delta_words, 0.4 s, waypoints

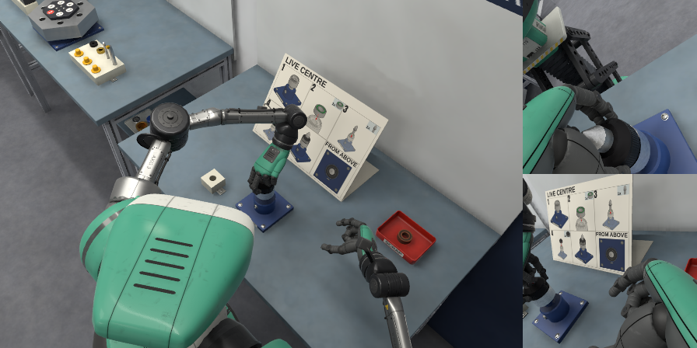R 177 970 573, -69 57 44, 55 1 84, 43, tips 15 7 124, 15 86 125, 6 44 74, -10 40 66, -21 39 59. L 6 1035 790, 0 100 0, 66 0 75, 50, tips 14 -15 124, 25 -80 125, 6 -80 125, -11 -43 56, -22 -42 51. Base. Camera 1170, 0 78 62, 100 0 0

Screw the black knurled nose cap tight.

R right 1 down 1 close 1t500500500i500500500m500500500r500500500l500500500 L right 1 down 1 ccw 21 open 5t500504500i500497500m500497500r500500500l500500500 B500500500
